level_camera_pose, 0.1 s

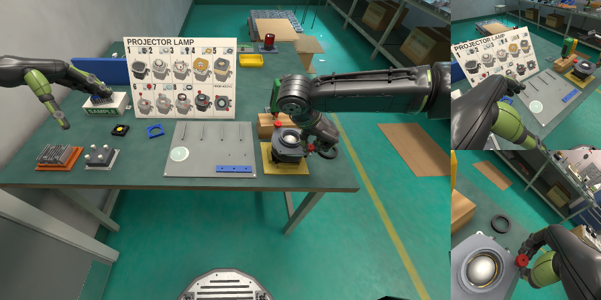R 248 436 366, 1 100 0, 100 -1 10, 15, tips 10 33 123, 24 63 125, 6 63 124, -10 41 57, -22 42 51. L -298 267 337, 54 82 -21, -35 -1 -94, 96, tips 15 12 123, 21 -106 124, 4 -106 125, -13 -107 122, -28 -104 102. Base. Head -1 51. Camera 554, 0 78 63, 100 0 0
R562609342501600500600499510015t500500500i500500500m500500500r500500500l500500500 L426567334554582479465499406096t500500500i500500500m500500500r500500500l500500500 B500500500 E500500

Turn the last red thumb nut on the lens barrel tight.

R562609342501600500600499496001t514517494i497489496m500493497 L425567334
